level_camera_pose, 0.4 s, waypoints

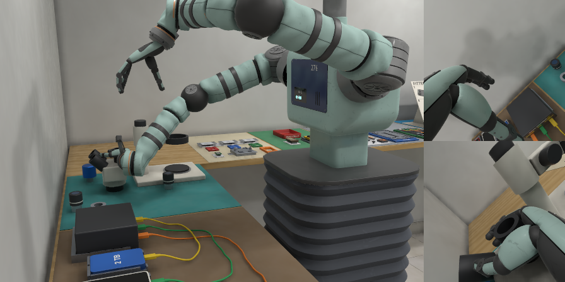R -359 343 1302, -91 8 40, 40 9 91, 30, tips 13 10 104, 19 53 104, 3 52 102. L -175 90 977, 0 100 0, 96 0 29, 81, tips 13 10 103, 18 -89 104, 3 -90 105. Base. Camera 464, 0 23 97, 100 1 0
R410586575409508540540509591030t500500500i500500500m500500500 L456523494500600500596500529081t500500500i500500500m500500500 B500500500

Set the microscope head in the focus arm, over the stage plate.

R410586575409508540540509591005i497475484m501473477
